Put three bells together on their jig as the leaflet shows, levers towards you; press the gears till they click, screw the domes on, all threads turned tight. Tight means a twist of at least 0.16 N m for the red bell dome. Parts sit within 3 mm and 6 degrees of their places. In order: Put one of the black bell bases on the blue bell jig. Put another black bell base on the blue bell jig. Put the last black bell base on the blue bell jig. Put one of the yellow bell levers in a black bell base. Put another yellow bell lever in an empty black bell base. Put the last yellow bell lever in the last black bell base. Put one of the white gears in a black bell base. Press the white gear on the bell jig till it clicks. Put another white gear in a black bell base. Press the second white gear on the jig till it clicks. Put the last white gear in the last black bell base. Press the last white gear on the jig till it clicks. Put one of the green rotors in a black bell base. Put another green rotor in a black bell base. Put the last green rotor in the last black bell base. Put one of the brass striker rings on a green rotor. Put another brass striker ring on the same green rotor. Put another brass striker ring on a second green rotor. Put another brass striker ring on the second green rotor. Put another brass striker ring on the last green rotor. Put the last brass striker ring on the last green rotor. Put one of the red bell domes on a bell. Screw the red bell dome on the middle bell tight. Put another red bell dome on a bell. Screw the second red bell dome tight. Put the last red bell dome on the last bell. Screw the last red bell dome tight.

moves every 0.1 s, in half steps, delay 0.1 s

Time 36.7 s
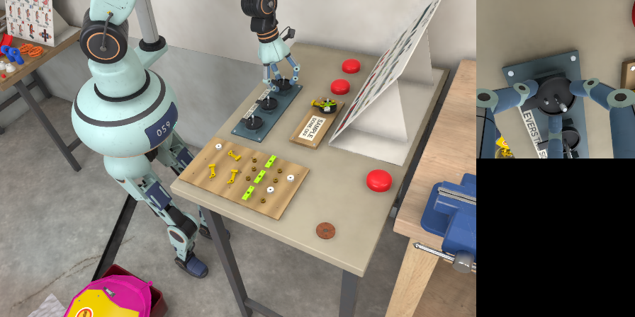C546 R506679497517598491528486405043t500468646i525513646m474514645e451543491

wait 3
R502502501
R502506501
R500508500t500511496i492494496m509490496
R501508498500502500500
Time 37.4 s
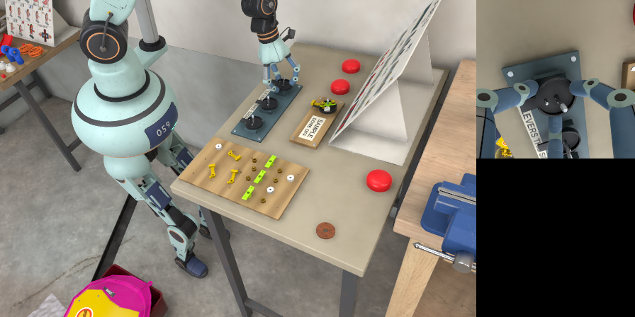C546 R506681497517598491528486405043t500469646i526513646m474514645e452544491

R503506499
hold
hold
R500502500501500498500t500511497i491496497
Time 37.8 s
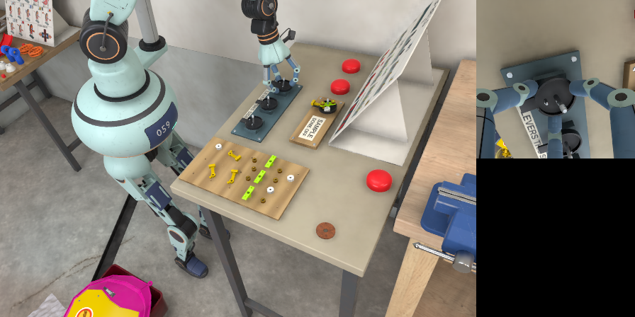C546 R506681497517598491528486405044t500468646i525512645m474514646e452544491

R501502498498498490500
R499504497494498484500
R499504497494498484500
R501506498496500489500
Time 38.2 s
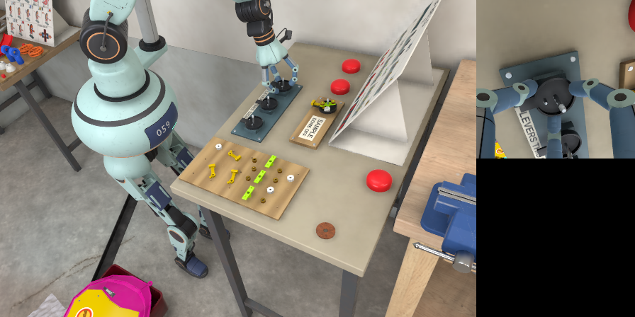C546 R506681497526596489528482406043t500468646i525513645m474513646e451543491

R503506499498500495500
R503500499501500503500
hold
hold
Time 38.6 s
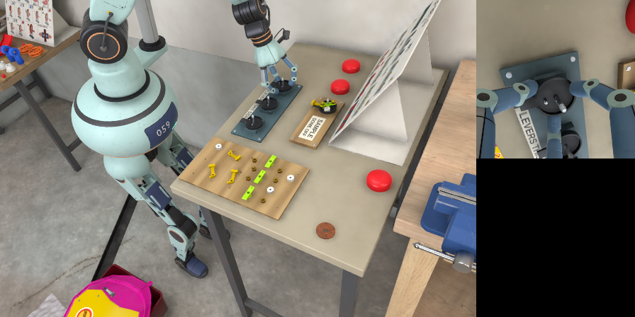C546 R506681497526596490528482406043t500468646i524513646m474513646e451543491

Ri493495497
hold
hold
R500500500500500500500
hold
Rt500512496m510492496
hold
R500500500
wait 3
